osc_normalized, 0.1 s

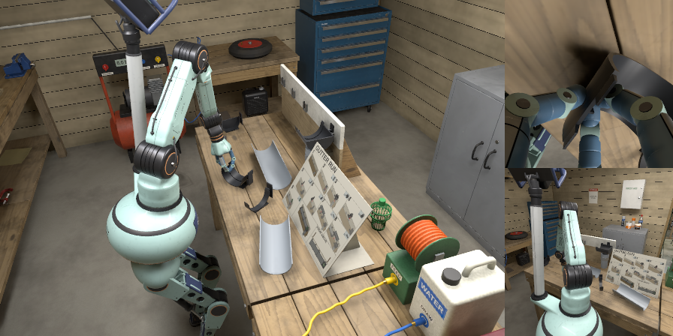R 247 264 54, 17 -20 -96, 60 -75 26, 0, tips 0 -10 146, 6 4 146, -5 4 146. Base. Camera 54 -1153 1068, 17 80 -58, 96 -26 -6

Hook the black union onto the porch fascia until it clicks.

[-0.003, -0.001, 0.057, 0.000, 0.000, 0.000, 0.44, 0.000, -0.027, 0.034, 0.029, 0.014, 0.052, -0.029, 0.014, 0.051, 0.000, 0.000, 0.000]
